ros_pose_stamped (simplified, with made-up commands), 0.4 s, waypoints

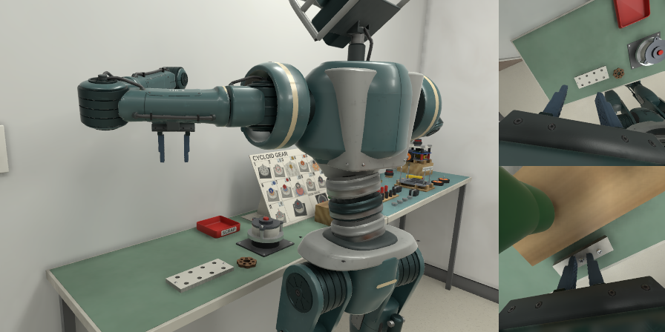R 370 -354 31, -1 0 -100, -4 -100 0, 19. L 341 331 325, 0 0 -100, -34 -94 0, 52. Base. Camera -599 629 503, 85 -48 -20, -49 -87 2
right_pose: {position: {x: 0.3699, y: -0.3542, z: 0.0306}, orientation: {x: -1.000, y: 0.022, z: 0.005, w: 0.001}}
right_gripper: {position: 0.0187}
left_pose: {position: {x: 0.3409, y: 0.3309, z: 0.3251}, orientation: {x: 0.985, y: -0.173, z: 0.001, w: 0.000}}
left_gripper: {position: 0.0523}
base: {forward: 0.0000, left: 0.0000, turn_left: 0.000}

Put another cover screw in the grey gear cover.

right_pose: {position: {x: 0.3699, y: -0.3542, z: 0.0306}, orientation: {x: -1.000, y: 0.022, z: 0.007, w: -0.001}}
right_gripper: {position: 0.0000}
left_pose: {position: {x: 0.3409, y: 0.3310, z: 0.3251}, orientation: {x: 0.984, y: -0.179, z: -0.001, w: -0.002}}
